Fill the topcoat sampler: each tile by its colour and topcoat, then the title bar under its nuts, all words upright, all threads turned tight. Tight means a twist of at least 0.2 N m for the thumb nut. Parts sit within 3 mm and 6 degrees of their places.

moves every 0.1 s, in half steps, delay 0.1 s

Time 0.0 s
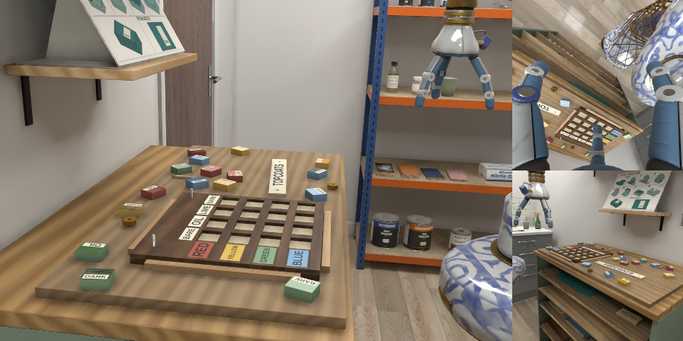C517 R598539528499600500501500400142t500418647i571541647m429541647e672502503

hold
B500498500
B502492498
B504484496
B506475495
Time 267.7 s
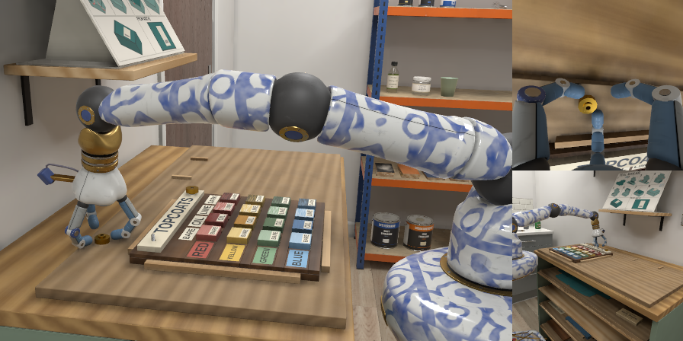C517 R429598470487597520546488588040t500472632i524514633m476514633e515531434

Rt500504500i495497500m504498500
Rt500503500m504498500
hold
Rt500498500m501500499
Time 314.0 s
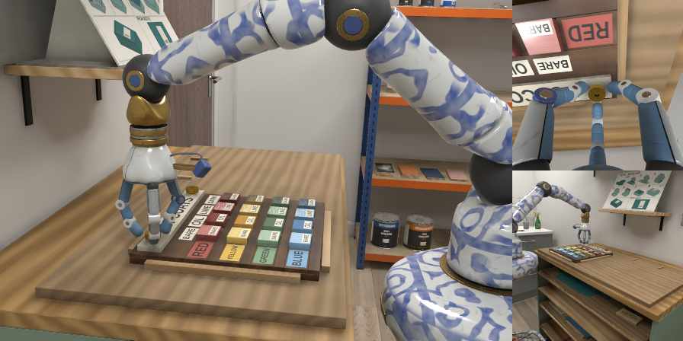C517 R457587454499600500440500420034t500475646i522513647m478512647e532499434

R500500500498382501500t500503500i498499500m503498500
R500500500500382500500t500505500i496497500m505497500
R500500500500382500500e502498521
R500502500498382501500t500505500i496497500m505497500
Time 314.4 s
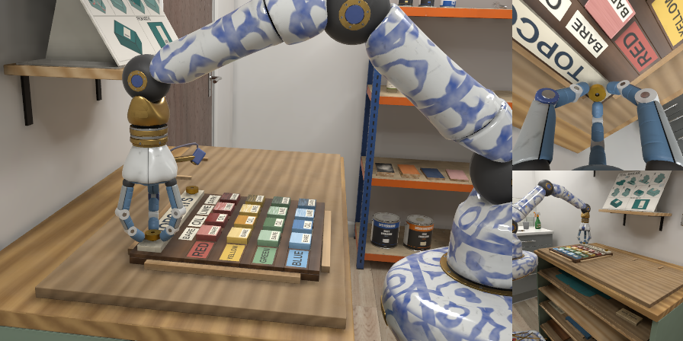C517 R457587454500600500524500403028t500478646i520511647m481511647e533497440

R500502500498390501500t500501499i499500499m502499499
Rt500504498i495497497m506497497
R500500500500500500500t500507497i491494495m510495495
R500500500500558500500
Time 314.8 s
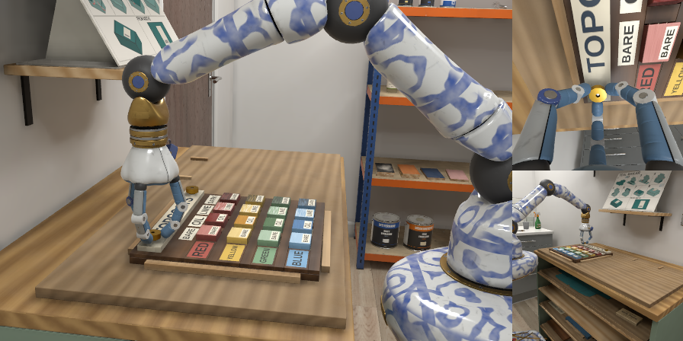C517 R457588454500600499574500432023t500481646i517511646m484509646e533497445

R500498500502598499500t500506498m508495496
R501498502502616499500e498504468
R501498502502620499500i491496497
R502498499502620499500
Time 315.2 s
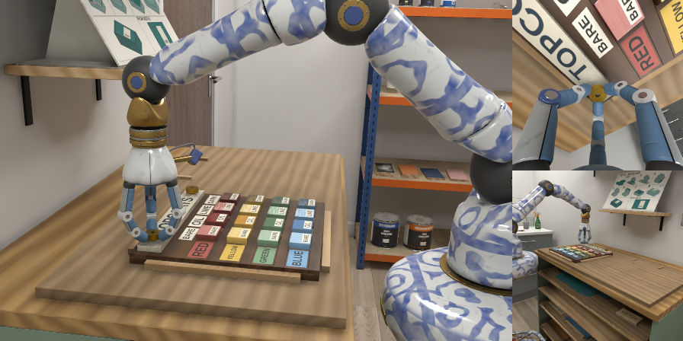C517 R457588454500600500511500401021t500481646i517509646m485510646e533497441

R502498499500620500500
R502498499500618500500
R502498499502618499500e495510470
R502500499501618497500
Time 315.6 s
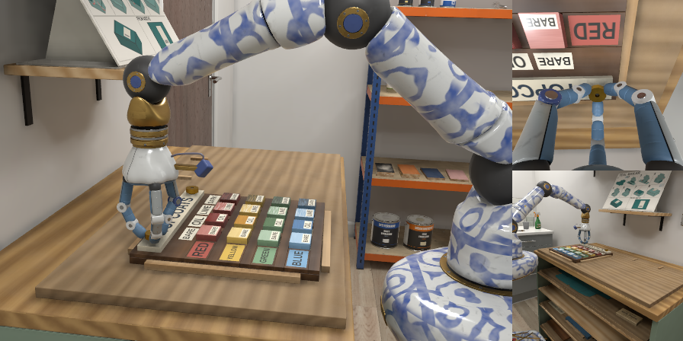C517 R457588454499600500430499429021t500481646i516509646m485509646e532498435

R502498499500620500500
R500498500500620500500
R502498499502618499500e493516471
R502498499501618497500
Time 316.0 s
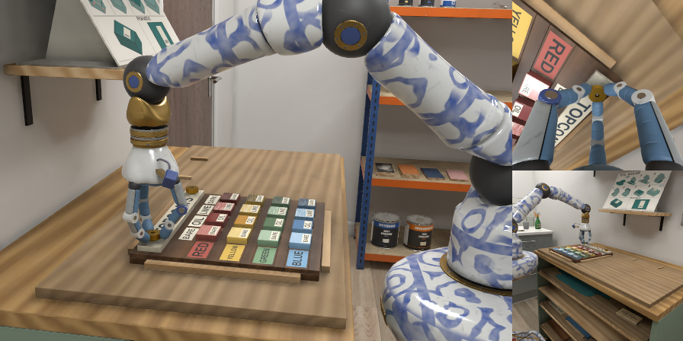C517 R457588454500600500400500510021t500481646i516509646m484509646e531501430

R501498497500620500500
R499498498500620500500
R499498498500618500500i493495496m507493496e493518471
R499500498502618499500
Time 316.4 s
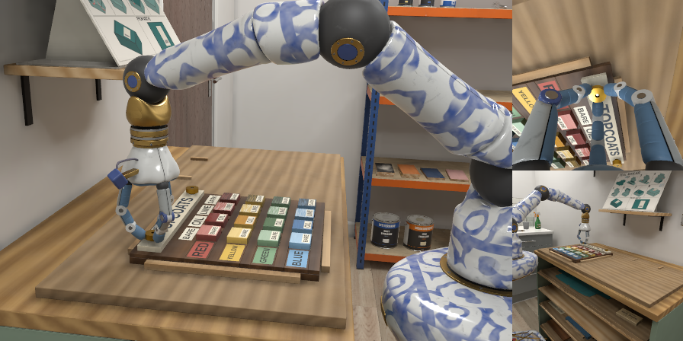C517 R457588454500600499445500584021t500481646i516510646m484510646e530504424

R499498498502620499500
R499498498500620500500
R499498498500618500500
R499498498502618499500e493524478
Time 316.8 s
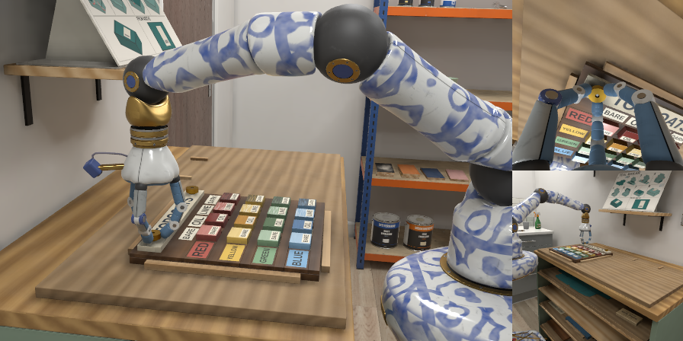C517 R457588454499600500531501595021t500481646i516510646m483509646e529508419

R499498498502610499500
R499498498500570500500
hold
R500498500500504500500
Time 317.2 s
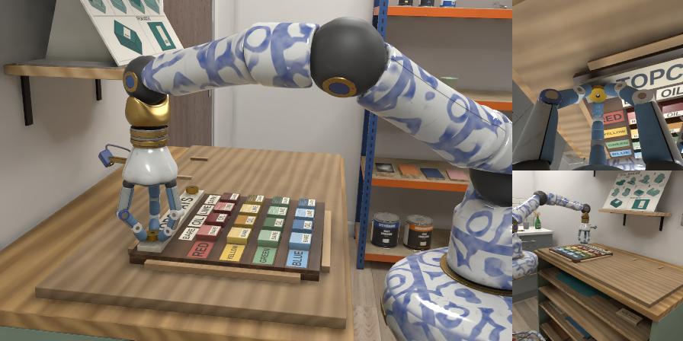C517 R457588454499600500581501558022t500482646i516510646m484510646e528512415

hold
hold
R500498500500488500500t500504498i495496497m506494497
R499498498500472500500t500501499i498499499m502498499
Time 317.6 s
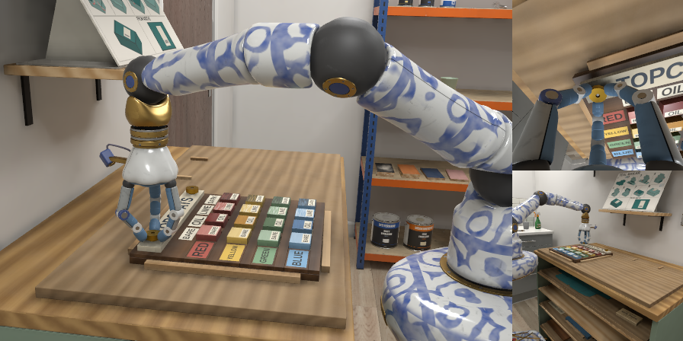C517 R457588454500600500581500558022t500482646i516510646m484510646e528512415

R500498500498436501500t500499500i501500500m500501500
R500496500498400501500t500499500i501500500m499501500e503484515
R500496500498382501500t500498500i502499500m498501500
R500500500500380500500t500497500i502501500m498502500
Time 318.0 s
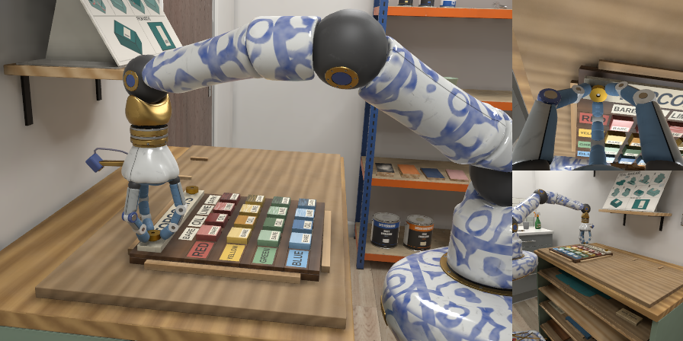C517 R457587454500600500539501592025t500480646i518511646m482510647e528510417

R499500503500382500500t500496500i503501500m497502500
R500498500498382501500m498502499e504484521
R500498500498380501500m498501500
R501500502498380501500t500499501
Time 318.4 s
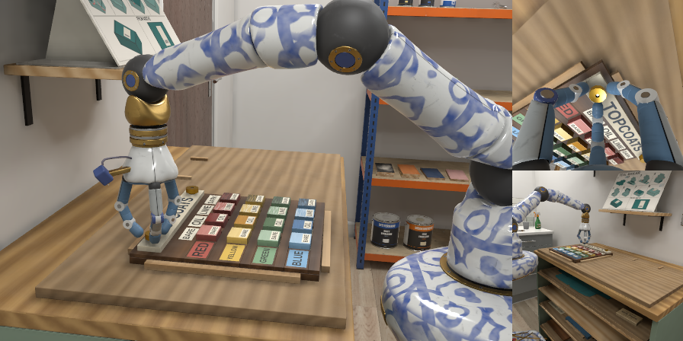C517 R457587454500600500453500588031t500477646i520512646m479512646e529506422

R501500502498382501500i501500500
R500500500499382503500t500499500
R500498500499382503500t500499500e504488521
R500498500500382500500
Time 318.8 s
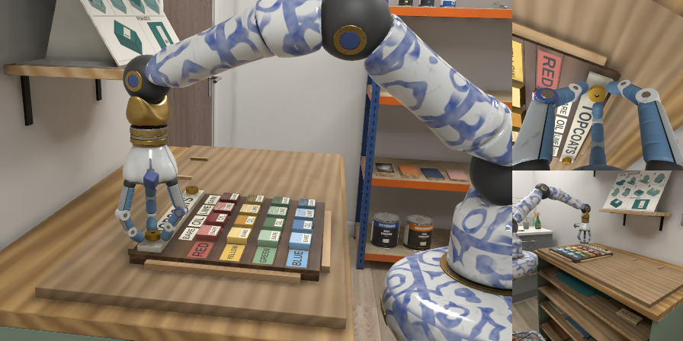C517 R457587454499600500402499519033t500476647i521512646m479513647e531502428

R500500500500382500500
R500500500500380500500
R501500502498380501500
R500498500498382501500e504490524
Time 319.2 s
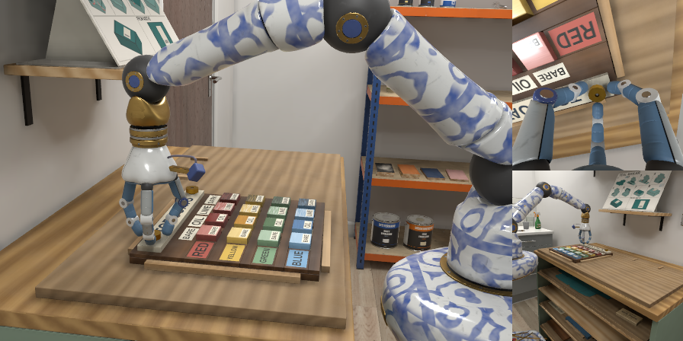C517 R457587454500600500424500435034t500475647i521512646m479513647e532499433

R500498500498382501500
R500500500500380500500t500503500i498499500m503498500
R501502502501382502500t500505500i496498500m505497500
R500502500498382501500t500505500
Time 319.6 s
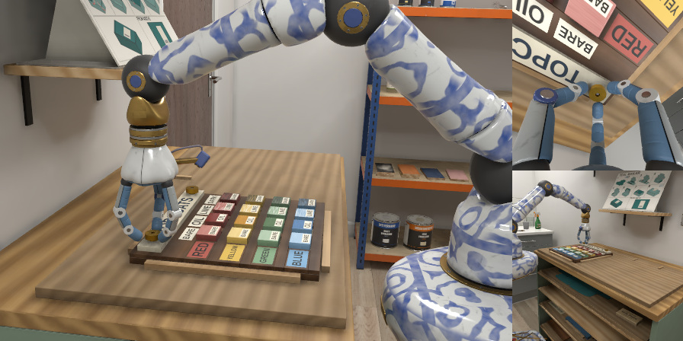C517 R457588454500600500502500400031t500476647i521512646m480512647e532498439

R502500499498382501500t500505500i496498500m505497500e503498522
R500502500498390501500t500501500i499500500m501499500
Rt500503498i496497498m506497497
R500500500500500500500t500507497i492494496m509495495
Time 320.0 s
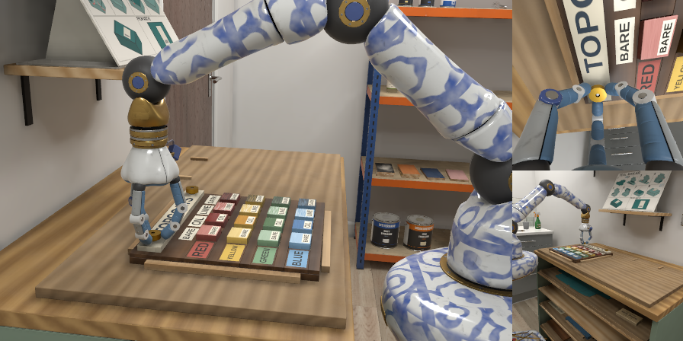C517 R457588454500600499574500433024t500480647i518511647m483509647e533497444

R500500500500558500500t500506497i493494496m507496496
R501498502502598499500
R501498502502616499500t500506498i493496497m506495497
R500498500502620499500i492496497m507494497e496504469
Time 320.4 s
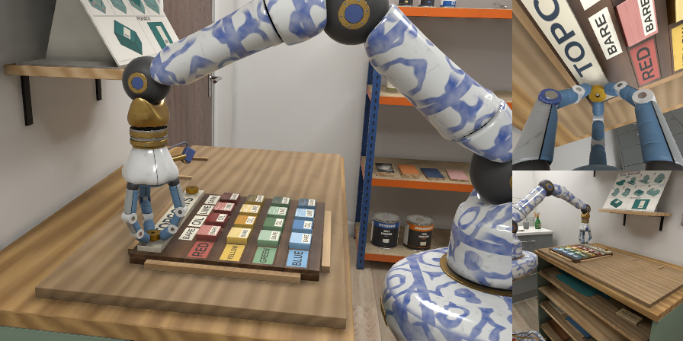C517 R457588454500600500533500406022t500481646i517509646m485510646e533497442

R500498500500620500500
R500498500500620500500
R501498502502620499500
R502498499501618497500e495512470
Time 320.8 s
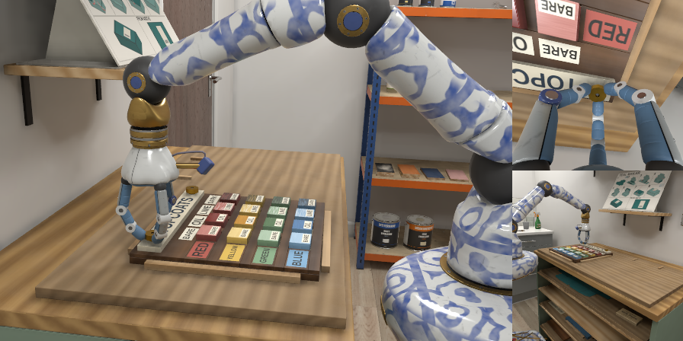C517 R457588454499600500447499415021t500481646i517509646m485510646e532498436

R502498499499618498500
R502498499500618500500t500506497m506493496
R502498499502618499500
R502498499502620499500e495514470
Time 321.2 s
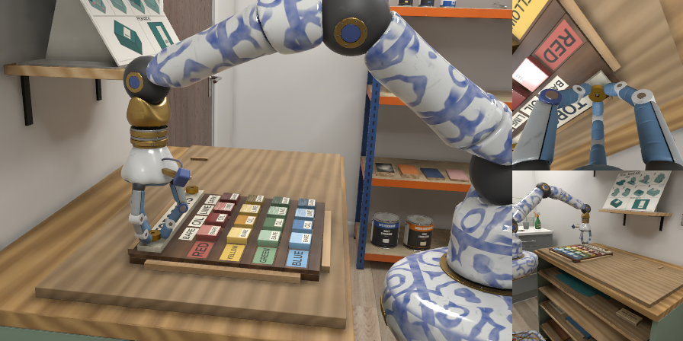C517 R457588454499600500401499487021t500481646i516510646m485509647e531500431

R500498500502620499500
R500498500500618500500
R500498500500618500500
R501498497500620500500e492518474
